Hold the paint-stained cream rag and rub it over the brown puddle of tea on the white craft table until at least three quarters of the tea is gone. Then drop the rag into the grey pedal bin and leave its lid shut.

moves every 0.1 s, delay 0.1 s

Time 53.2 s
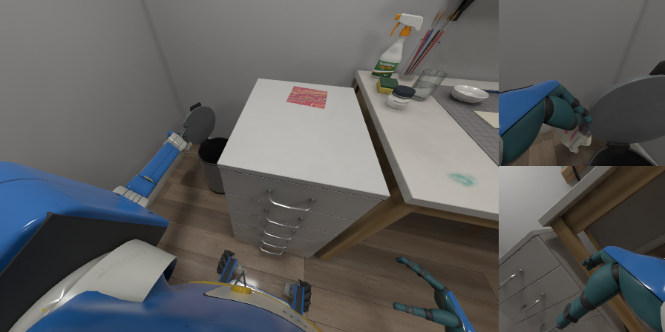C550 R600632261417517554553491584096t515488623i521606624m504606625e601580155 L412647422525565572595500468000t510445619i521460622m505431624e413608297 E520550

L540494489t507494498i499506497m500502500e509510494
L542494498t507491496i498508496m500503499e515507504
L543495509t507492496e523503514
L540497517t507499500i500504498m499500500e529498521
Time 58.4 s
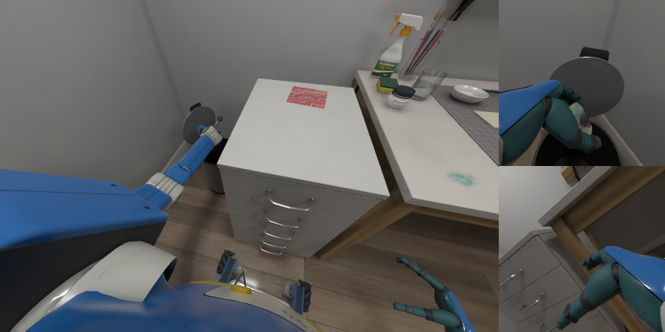C550 R600632261417516554553491584096t515488623i521606624m504606625e601580155 L446646434525564572595500468070t515496624i521411625m504411626e435606311 E520550

hold
hold
hold
hold
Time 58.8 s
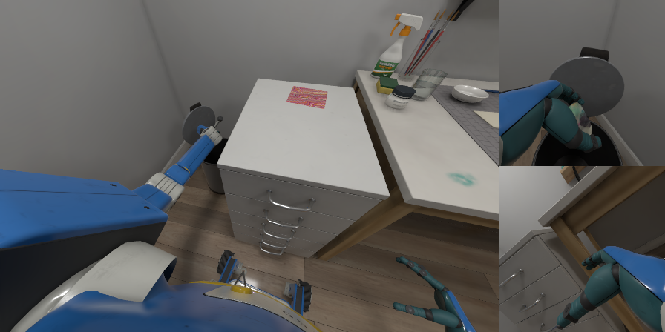C550 R600632261417516554553491584096t515488623i521606624m504606625e601580155 L446646434525564572595500468070t515496624i521411625m504411626e435606311 E520550

hold
hold
hold
hold
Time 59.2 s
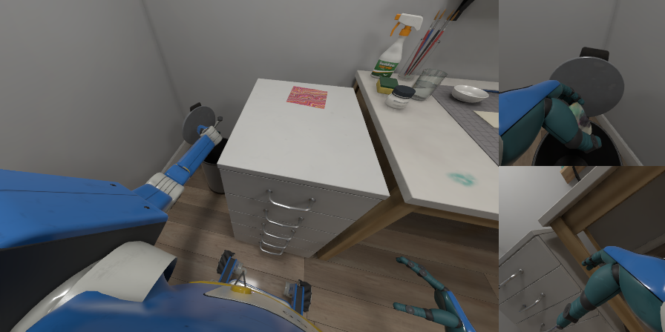C550 R600632261417516554553491584096t515488623i521606624m504606625e601580155 L446646434525564572595500468070t515496624i521411625m504411626e435606311 E520550

hold
hold
hold
hold
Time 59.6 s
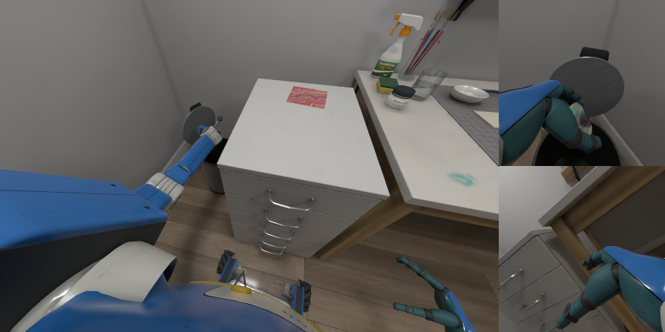C550 R600632261417516554553491584096t515488623i521606624m504606625e601580155 L446646434525564572595500468070t515496624i521411625m504411626e435606311 E520550

hold
hold
hold
hold
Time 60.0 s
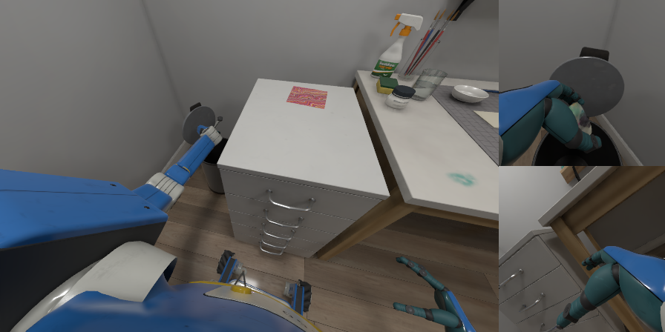C550 R600632261417516554553491584096t515488623i521606624m504606625e601580155 L446646434525564572595500468070t515496624i521411625m504411626e435606311 E520550

hold
hold
hold
hold
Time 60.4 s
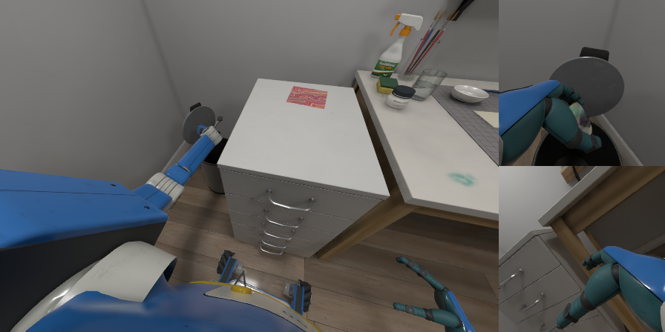C550 R600632261417516554553491584096t515488623i521606624m504606625e601580155 L446646434525564572595500468070t515496624i521411625m504411626e435606311 E520550

hold
hold
hold
hold
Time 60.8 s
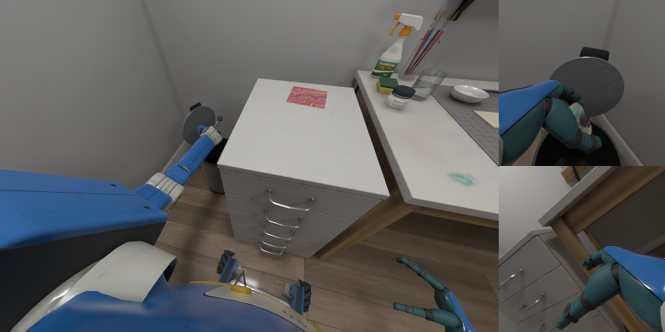C550 R600632261417516554553491584096t515488623i521606624m504606625e601580155 L446646434525564572595500468070t515496624i521411625m504411626e435606311 E520550

hold
hold
L501498499498502501500t500504500i500496500m500496500
L503498498495505503500t500510500i500490500m500490500
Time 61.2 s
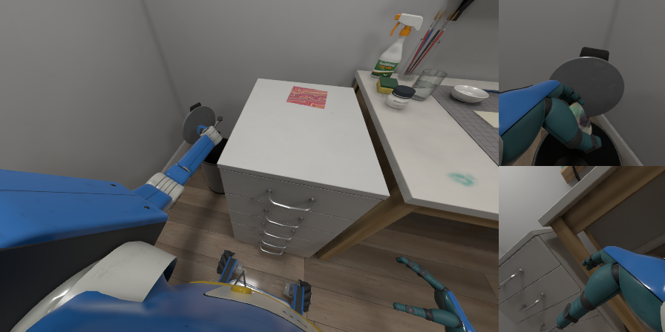C550 R600632260417516554553491584096t515488623i521606624m504606625e600580155 L446646433525565571594500467071t515496624i521410625m504410626e435606311 E520550

L504498498492508505500
L505499498490510507500
L506499498489511507500
L506499498489512507500
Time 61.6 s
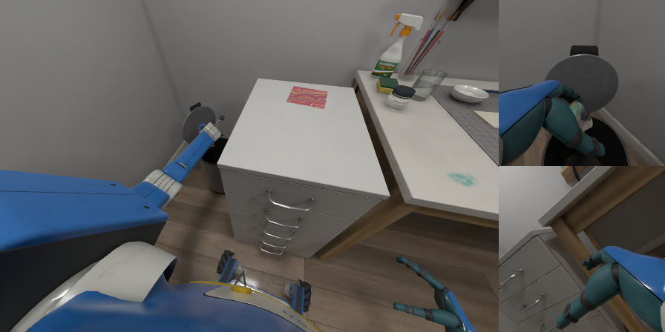C550 R600632260417516554553491584096t515488623i521606624m504606625e601580155 L449646432527576558589503454089t515506624i521401625m504401626e433604313 E520550

L506499497489512507500
L506498498489511507500
L506498498489511507500
L506499498489511508500
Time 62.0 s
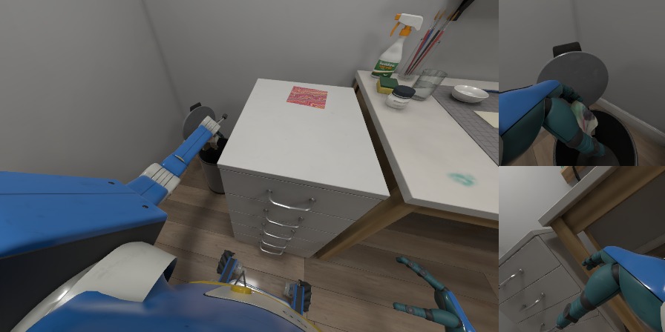C550 R600632260417516554553491584096t515488623i521606624m504606625e601580155 L451647431527587540579503439090t515506624i521401625m504401626e432600316 E520550

L506499498489510507500
L506499498489510506500
L505499498492508505500
L503498499495506504500
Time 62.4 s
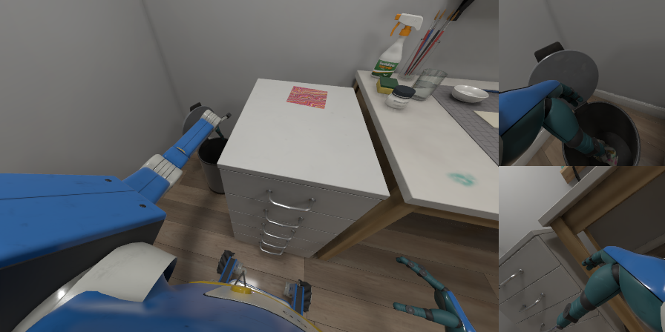C550 R600632260417516554553491584096t515488623i521606624m504606625e600580155 L454647430523595523570501428090t515506624i521401625m504401626e435595320 E520550

L501498499497503502500
hold
L500499499
hold
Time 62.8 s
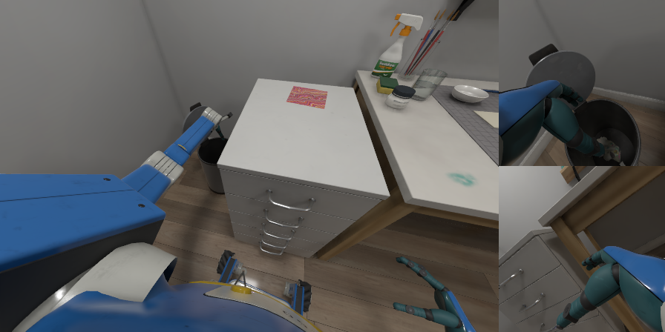C550 R600632260417516554553491584096t515488623i521606624m504606625e600580155 L454647429522596520568500426090t515506624i521401625m504401626e435594321 E520550

hold
L491489497503497497500t500494500i500505500m501505500
L481479494507494494500m501510500e473508487
L473471491510491492500t500494500i500505500m500504500e464509481
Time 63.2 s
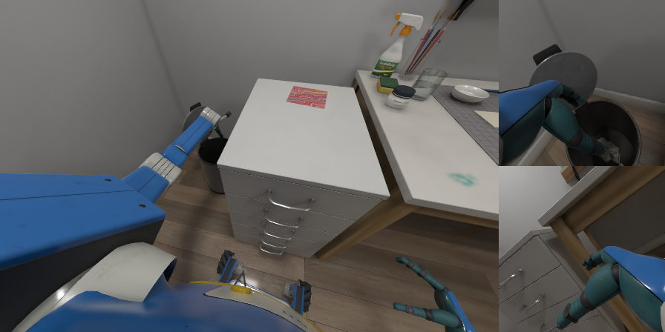C550 R599632260417516554553491584096t515488623i521606624m504606625e600580155 L451643428524594525571501429080t515501624i521405625m504406626e430596318 E520550

L471468489512490491500t500495500i500505500m500505500
L470466490513489490500i500501500m500501499
L469465490513489490500t500490501i500505501m500504500
L468465490512489490500t500496500i500502500m500501500
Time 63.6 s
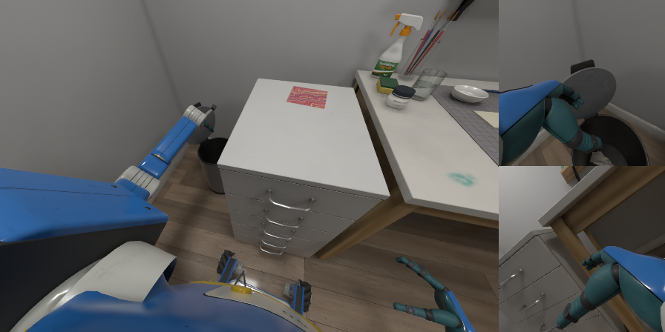C550 R600632260417516554553491584096t515488623i521606624m504606625e601580155 L440631425530585544580502440072t515496624i521408625m504410625e419599311 E520550

L469468492511490490500t500501500
L468475500509492493500
L467483510506495496500
L467490518
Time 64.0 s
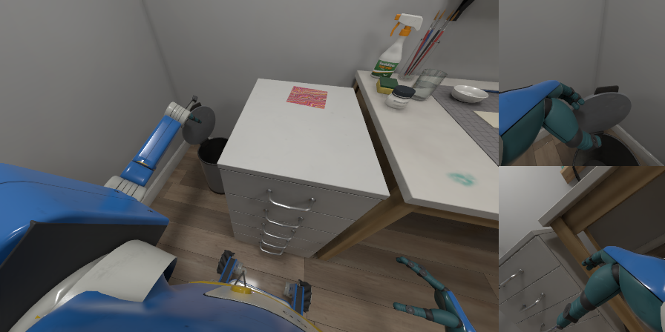C550 R600632261417516554553491584096t515488623i521606624m504606625e601580155 L427618425533573559587500451069t515495624i521411625m504411625e411601304 E520550

L467494523
L468497525e501480517
L473502525e505481518
L487511521e512488517
